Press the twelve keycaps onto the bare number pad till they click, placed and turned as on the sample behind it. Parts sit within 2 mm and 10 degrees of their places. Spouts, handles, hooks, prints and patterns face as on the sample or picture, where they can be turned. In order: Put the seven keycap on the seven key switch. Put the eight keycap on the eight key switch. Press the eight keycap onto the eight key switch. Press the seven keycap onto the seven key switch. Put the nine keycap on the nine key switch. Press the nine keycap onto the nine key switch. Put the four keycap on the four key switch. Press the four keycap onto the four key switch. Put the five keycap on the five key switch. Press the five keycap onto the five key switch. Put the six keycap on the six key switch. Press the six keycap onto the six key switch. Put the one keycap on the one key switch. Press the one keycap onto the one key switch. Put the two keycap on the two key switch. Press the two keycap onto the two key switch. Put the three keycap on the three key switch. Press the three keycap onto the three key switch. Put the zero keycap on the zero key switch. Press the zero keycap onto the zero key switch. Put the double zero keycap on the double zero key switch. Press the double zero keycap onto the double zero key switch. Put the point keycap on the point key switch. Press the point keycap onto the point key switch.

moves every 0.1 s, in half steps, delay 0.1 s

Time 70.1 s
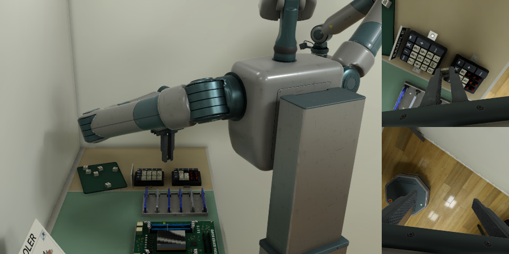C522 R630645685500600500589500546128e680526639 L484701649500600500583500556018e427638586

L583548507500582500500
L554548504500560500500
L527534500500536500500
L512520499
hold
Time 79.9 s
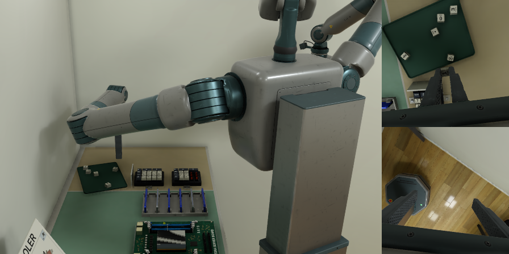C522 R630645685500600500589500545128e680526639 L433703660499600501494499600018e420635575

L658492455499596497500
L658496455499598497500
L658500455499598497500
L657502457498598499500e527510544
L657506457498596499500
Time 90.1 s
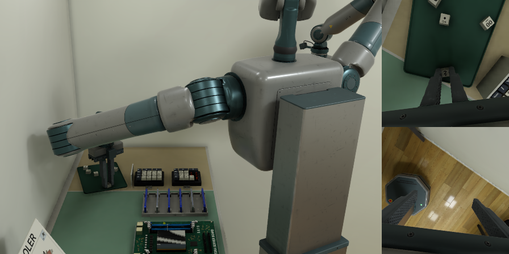C522 R629645685500600500589500546128e680526639 L423721632500600500573500569018e412634550

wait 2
L501484498
L503468499500498500500
L513442502500488500500
L530422503500478500500
L563412508500470500500
L593412514500466500500e500484531
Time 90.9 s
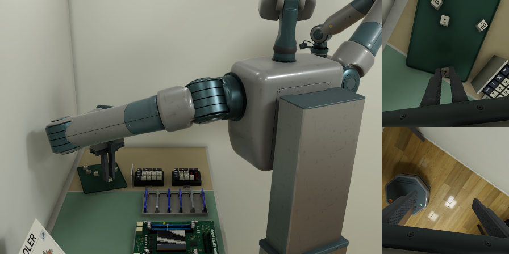C522 R629645685500600500589500546128e680526639 L425714632500600500570500572018e411631549

L622428519500464500500e507492550
L639446521500464500500
L649464524500462500500
L653476524500462500500
L655486525501462498500
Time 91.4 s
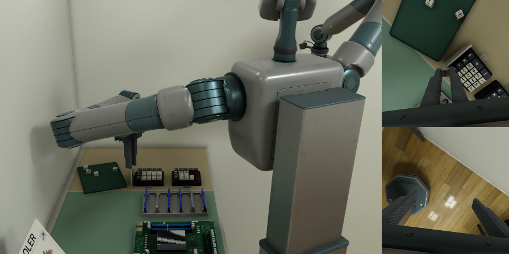C522 R629645685500600500589500546128e680526639 L449701636499600500549500587018e412630558

L656492523501462498500
L658498524501462498500
L657504525500462500500e567546604
L655512525498464499500e576548604
L653518524499464497500e582550600
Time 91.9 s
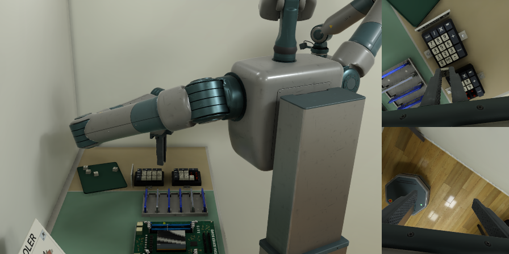C522 R630645685500600500589500546128e680526639 L478700641500600500526500597018e422639575

L643530521501464498500
L627540518501464498500
L594548513501466498500
L561548507500470500500
L530534502500478500500
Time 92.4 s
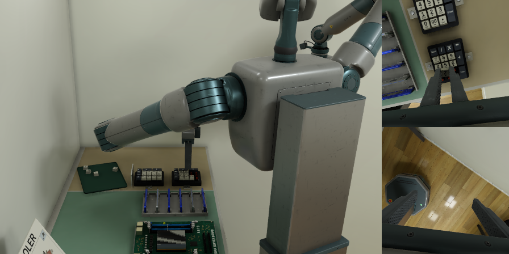C522 R630645685500600500589500546128e680526639 L503707646500600500503500600018e437649591

L513520500
hold
hold
hold
hold
hold
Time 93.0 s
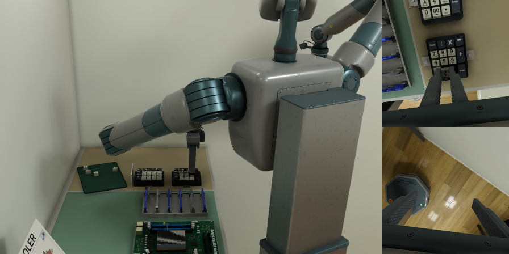C522 R630645685500600500589500546128e680526639 L506711646500600500496500600018e441653592

hold
L497498496
hold
L497498496
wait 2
L499508497
L499518497
L499520497
L499516497
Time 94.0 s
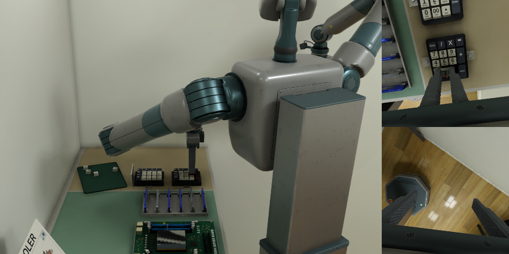C522 R630645685500600500589500546128e680526639 L505712646500600500496500600018e441653592

hold
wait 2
L499500497
hold
hold
L499498497502500501505
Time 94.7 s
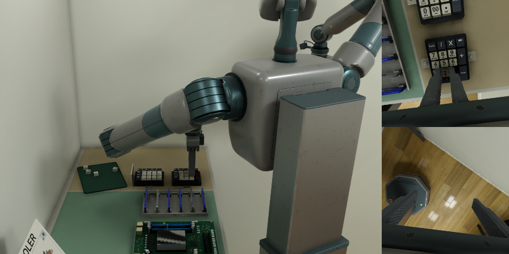C522 R630645685500600500589500546128e680526639 L505714646500600500496500600018e441655591

hold
hold
hold
L499496497
L499492497
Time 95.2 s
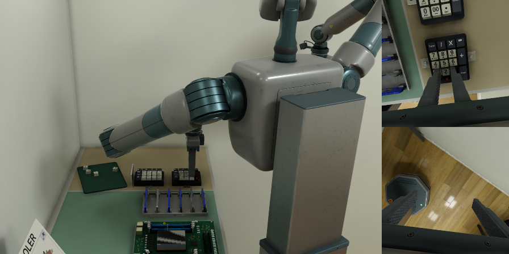C522 R630645685500600500589500546128e680526639 L505714646500600500496500600023e441655591

L499490497
hold
hold
hold
hold
L499498497500500500477
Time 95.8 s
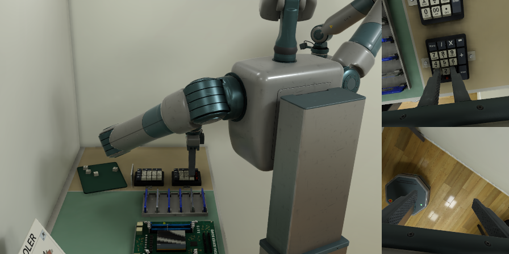C522 R630645685500600500589500546128e680526639 L505713646500600500496500600023e441654591

L499500497
L499506497
L501516498
L501532498
L499544497
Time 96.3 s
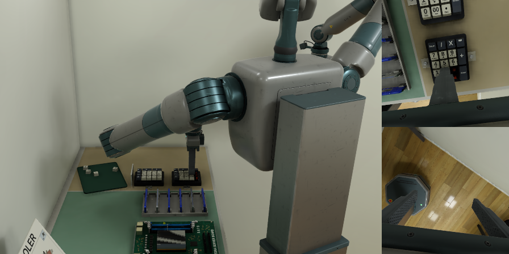C522 R630645685500600500589500546128e680526639 L505714646500600500496500600000e441655591

L499548497
hold
hold
hold
hold
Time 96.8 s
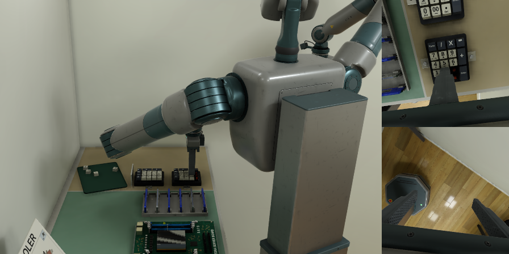C522 R630645684500600500589500546128e680526640 L505714646499600501496499600000e441655591

hold
L495510497e495498496
L487480500499500497528e487482500
L462462504e471466495
L431448509
L400444513
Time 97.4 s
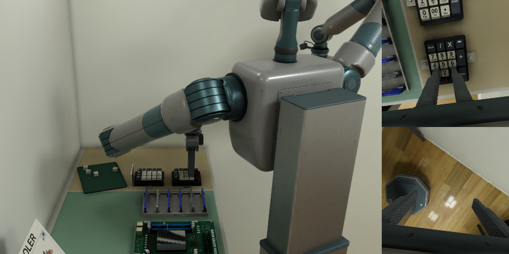C522 R630645685500600500589500545128e680527639 L505714646500600500496500600026e440654591

L377456515
L360470523
L351480527
L347486530
L346490529
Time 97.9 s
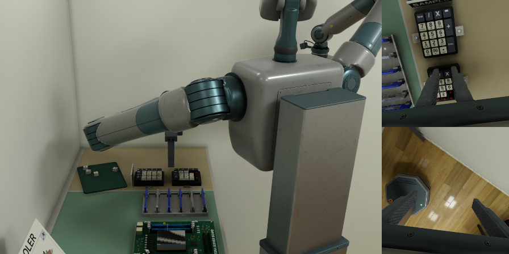C522 R630645685500600500589500545128e680526639 L484706650501600500496500600028e429645584

L345492526e461458465
L348494524
L345496525
L347498526
L346502527
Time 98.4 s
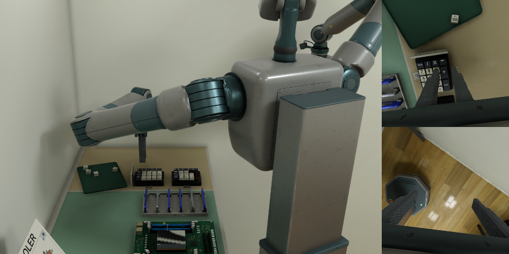C522 R630645685500600500589500545128e680526639 L453704656501600500496500600028e422637577

L346502527
L346506527
L347508526
L349514526
L352520526
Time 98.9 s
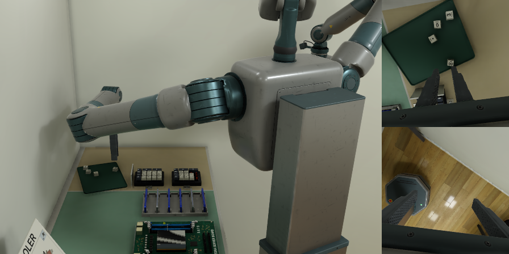C522 R629645685500600500589500546128e680526639 L423705662501600500496500600028e420633576

L362530524
L377540520
L406544514
L437544510
L469534505
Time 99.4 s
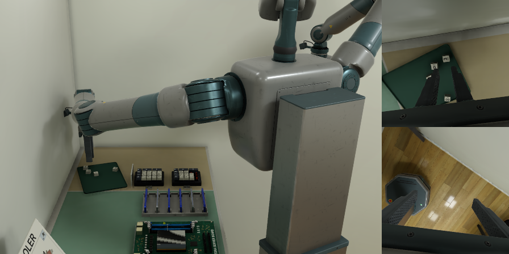C522 R629645685500600500589500546128e680526639 L398711666502600500496500600028e425631586

hold
L496508498501502503500
L499502497
hold
hold
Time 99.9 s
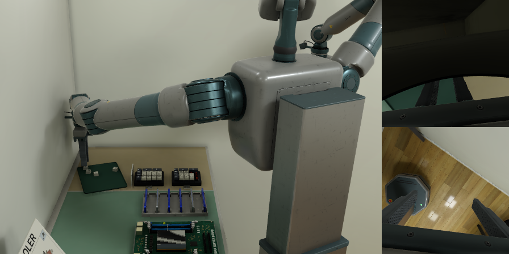C522 R630645685500600500589500546128e680526639 L394715667501600500496500600028e427632590

L501494498
L501492498
L501494498
L502500496
hold
hold
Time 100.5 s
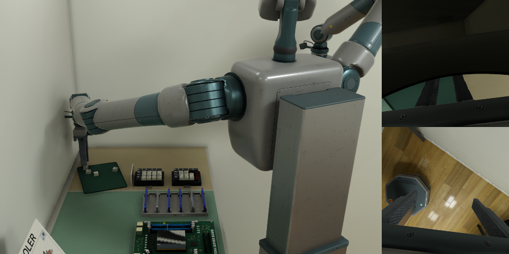C522 R630645685500600500589500546128e680526639 L394715667500600500497500600028e427632590

hold
L501498498
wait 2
L501494498
L501492498
L502494496
L502500496
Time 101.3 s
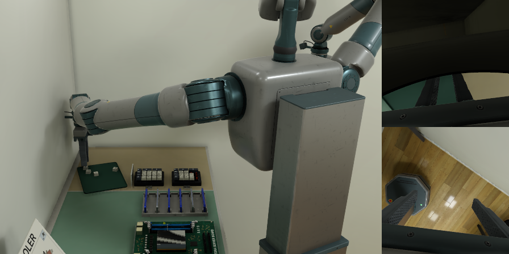C522 R629645685500600500589500546128e680526639 L394715667500600500497500600028e427632590

hold
hold
hold
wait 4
L504498497
hold
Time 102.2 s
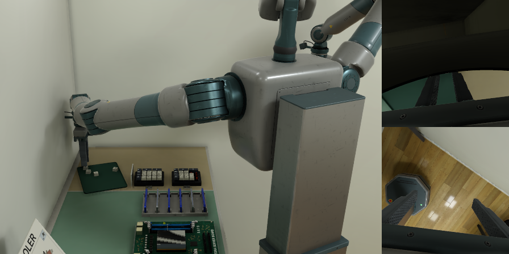C522 R629645685500600500589500546128e680526639 L394715667500600500497500600028e427633590

hold
hold
L500494496e501490507
L500492496
L501494498
L501500498
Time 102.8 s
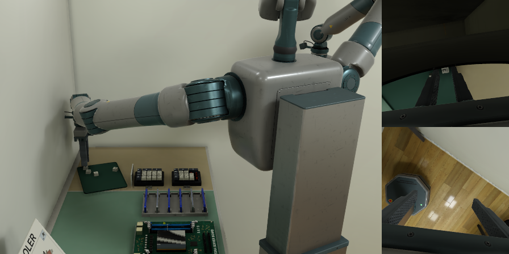C522 R629645685500600500589500546128e680526639 L394715667500600500497500600028e427632590

hold
hold
hold
hold
L502512496500500500496
L502526496
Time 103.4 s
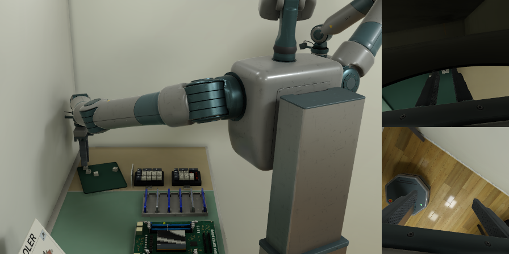C522 R629645685500600500589500546128e680526639 L394715667500600500497500600028e427632590

L502530496
L502526496
L501516498
hold
hold
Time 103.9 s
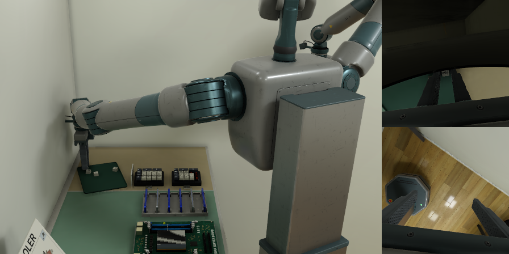C522 R629645685500600500589500546128e680526639 L394720667501600500497500600024e429634591

hold
hold
L502498496500500500491
hold
hold
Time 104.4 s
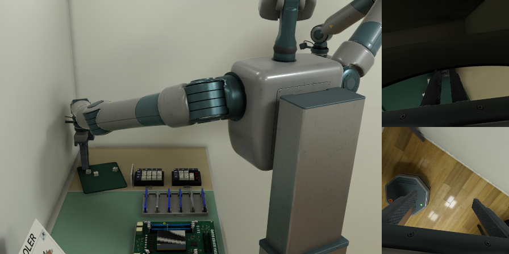C522 R630645685500600500589500546128e680526639 L394721667500600500497500600017e429634592

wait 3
L502484496
L504468497502502501500
L518444495502516501500
L539426492500532500500
L576422486500544500500
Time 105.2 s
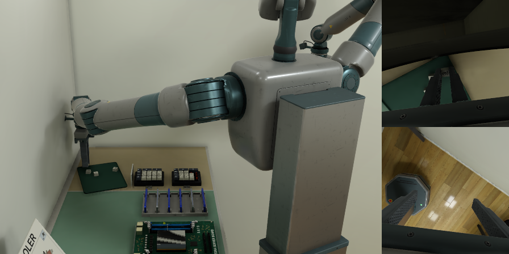C522 R629645685500600500589500546128e680526639 L395716667500600500500500600018e427633590

L607426481500552500500
L634442476500554500500e468490451
L649456473498556499500
L656470472498556499500
L661480472499556497500
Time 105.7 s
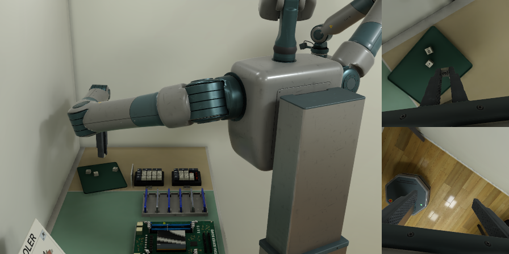C522 R630645685500600500589500546128e680526639 L416704664499600501533500594018e420630579

L661486472499556497500
L663492473499556497500
L662494474498556499500e514512520
L662498474498556499500e521514530
L662500474498556499500e524514536
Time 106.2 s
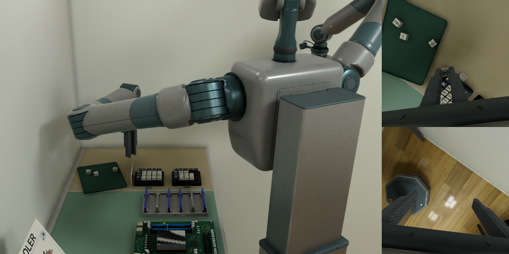C522 R629645685500600500589500546128e680526639 L446702660499600501565500576018e420632578

L660502473499556497500e530516544
L660504473499556497500
L658506473499556497500
L660510473498556499500
L657516474498556499500
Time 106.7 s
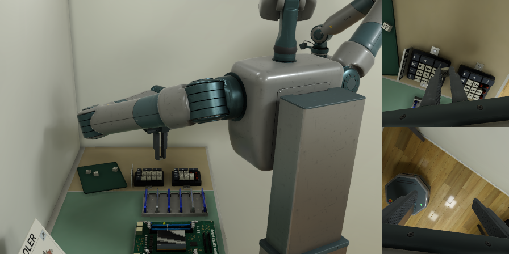C522 R630645685500600500589500546128e680526639 L473702656499600501586500551018e425635585

L648522474498556499500
L634530476499554497500
L603536481501550498500
L571538486501542498500
L537528492500530500500
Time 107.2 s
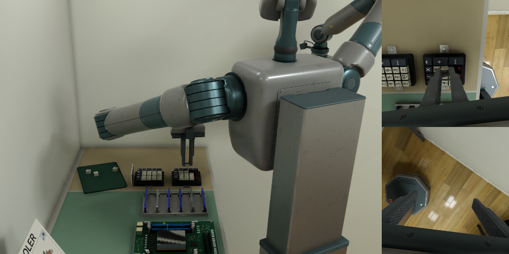C522 R630645685500600500589500546128e680526639 L500707652500600500598500517018e436641596

hold
hold
hold
hold
hold
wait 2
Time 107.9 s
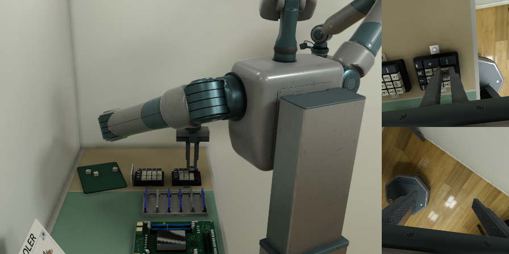C522 R630645685500600500589500546128e680526639 L505711651500600500600500504018e439643598

L497500496
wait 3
L498508499
L498516499
L498520499
L499516497
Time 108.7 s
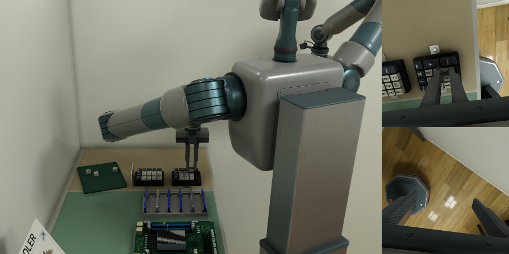C522 R630645685500600500589500546128e680526639 L505712651500600500600500504018e439643598

hold
hold
hold
hold
L501498498501500498505
hold
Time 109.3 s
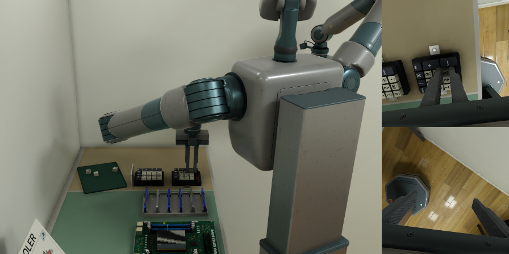C522 R630645685500600500589500546128e680526639 L505714651500600500600500504018e439644597

hold
L499498497
L499496497
L498492499
L498490499
hold
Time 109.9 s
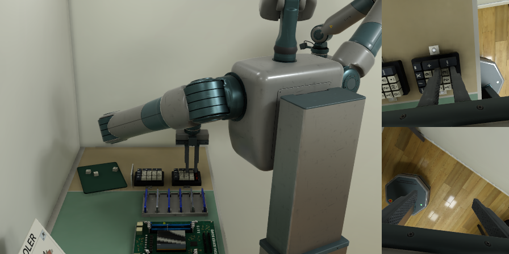C522 R630645685500600500589500546128e680526639 L505714651500600500600500504023e439644597

hold
hold
hold
L499500497500500500477
L499502497
L499506497
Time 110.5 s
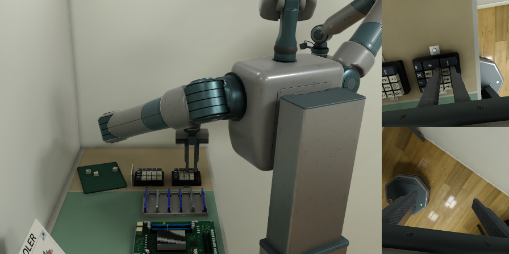C522 R630645685500600500589500546128e680526639 L505713651500600500600500504018e439644597

L499514497
L499530497e505510498
L499544497e508516497
L500548496
hold
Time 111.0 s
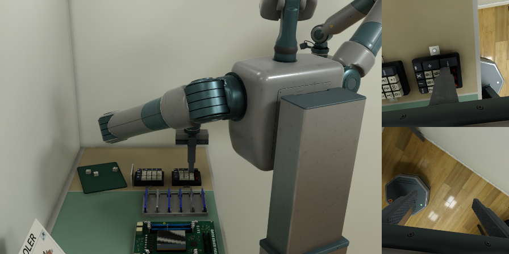C522 R630645685500600500589500546128e680526639 L505714651500600500600500504000e439644597

hold
L500546496
hold
hold
L497512496
L488480497498498499528
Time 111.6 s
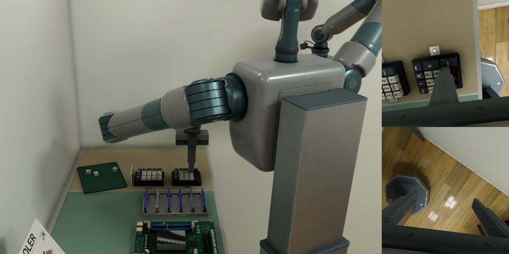C522 R630645684500600500589500546128e680526640 L505714651500600501600500504000e439644597

L465462499498484499500
L437448501500468500500
L406444501500456500500
L382456500500450500500
L362470504500446500500
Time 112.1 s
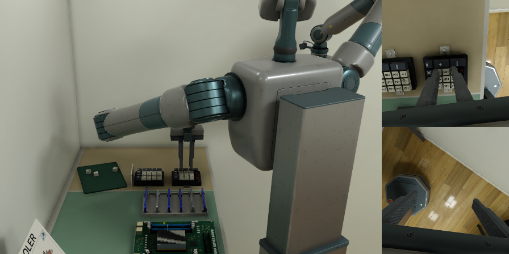C522 R630645686500600500589500545128e680526639 L498709652500600500599500516028e435641595

L356480508500446500500e446470438
L353488510500446500500e449472440
L353490510500446500500e455474442
L352494508500446500500e462480446
L352494506500446500500e466480450
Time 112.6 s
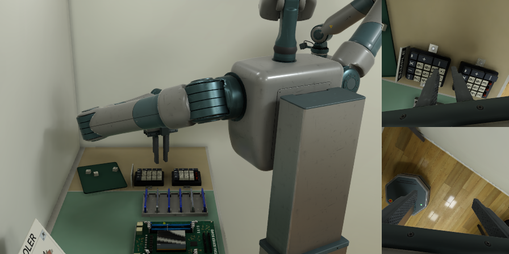C522 R630645685500600500589500546128e680526639 L471705654500600500587500549028e424636583

L352496506502446501500
L352498508502446501500
L351500509501446503500
L352504508499446502500
L352506508499446502500
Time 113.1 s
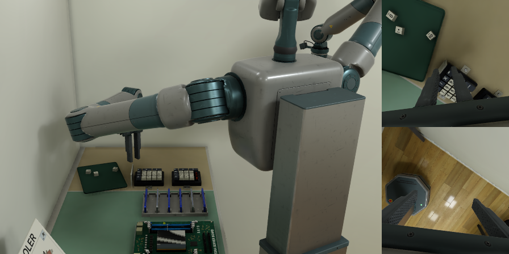C522 R630645685500600500589500546128e680526639 L443704656501600500564500577028e419633574

L354510507502448501500
L354514507502446501500
L357522506502446501500
L366532506501446503500e510498525
L383540507501448503500
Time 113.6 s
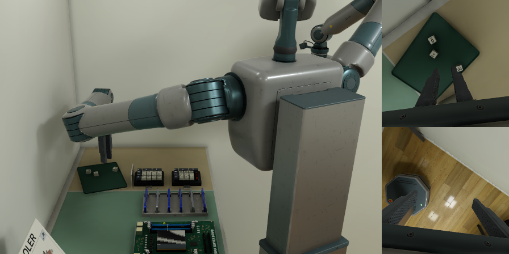C522 R629645685500600500589500546128e680526639 L418706657501600500537500593028e418632572

L412544506501452503500
L443544503501458503500
L471534499501472503500
hold
L496506498
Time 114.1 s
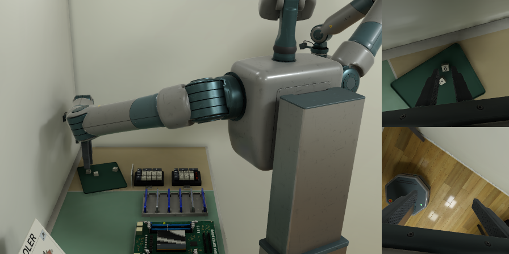C522 R629645685500600500589500545128e680526639 L399714659501600500504500600028e420633577

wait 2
L501498498500500500500
hold
L501506498
L501520498
L501528498
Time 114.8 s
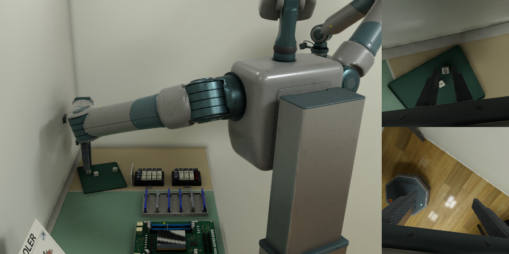C522 R629645685500600500589500546128e680526639 L398716659500600500501500600028e421634577

L501528498
L501520498
L501512498
hold
hold
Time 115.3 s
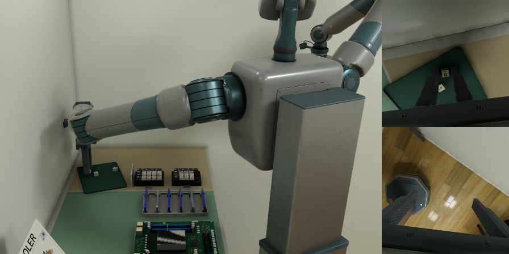C522 R629645685500600500589500546128e680526639 L398720659500600500501500600028e422636578

hold
L501498498500500500487
hold
hold
hold
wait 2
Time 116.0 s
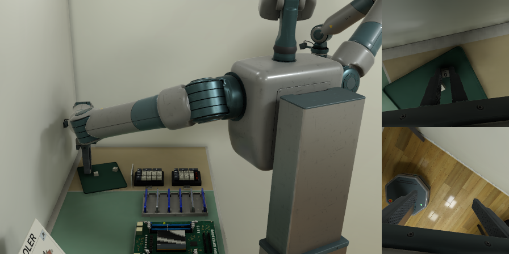C522 R629645685500600500589500546128e680526639 L398720659500600500501500600018e422636578

hold
hold
L504500497
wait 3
L501486498
L504472497500504500500
L515448496500520500500
L535430493500542500500
L566424488500568500500
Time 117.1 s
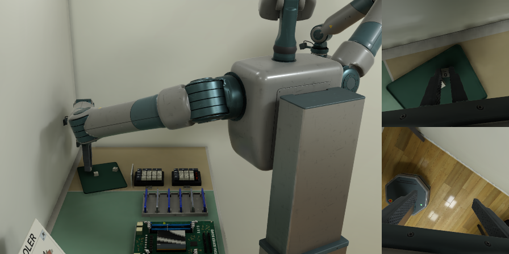C522 R629645685500600500589500546128e680526639 L399716659500600500506500600018e421635577

L596428482500588500500e474470467
L620440478500600500500
L632454476498606499500
L642468474499608497500
L646476475499610497500
